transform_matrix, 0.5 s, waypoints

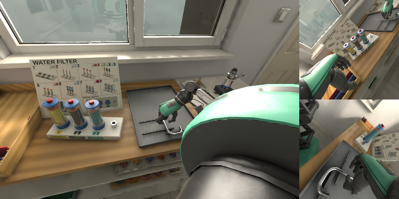R 310 -435 38, 1 -1 -100, 50 86 0, 12, tips 17 28 107, 17 66 107, 6 43 74, -10 40 66, -22 39 60. L 496 154 261, -1 0 -100, -58 81 0, 50, tips 15 -14 124, 21 -79 125, 4 -79 125, -12 -80 122, -27 -82 109. Base. Head -45 37. Camera 94 -62 540, 52 -57 -64, -71 -70 5
right matrix: -0.863 0.505 0.009 0.310 0.505 0.863 -0.008 -0.435 -0.011 -0.002 -1.000 0.038; gripper: 0.012; thumb: 0.017 0.028 0.107; index: 0.017 0.066 0.107; middle: 0.006 0.043 0.074; ring: -0.010 0.040 0.066; little: -0.022 0.039 0.060
left matrix: -0.814 -0.581 -0.010 0.496 -0.581 0.814 -0.005 0.154 0.011 0.002 -1.000 0.261; gripper: 0.050; thumb: 0.015 -0.014 0.124; index: 0.021 -0.079 0.125; middle: 0.004 -0.079 0.125; ring: -0.012 -0.080 0.122; little: -0.027 -0.082 0.109
base: 0.000 0.000 0.000
head: -0.792 0.643

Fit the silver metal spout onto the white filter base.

right matrix: -0.868 0.497 0.002 0.311 0.497 0.868 -0.002 -0.436 -0.003 0.000 -1.000 0.011; thumb: 0.018 0.027 0.106; middle: 0.006 0.043 0.075; little: -0.021 0.039 0.060
left middle: 0.004 -0.080 0.125
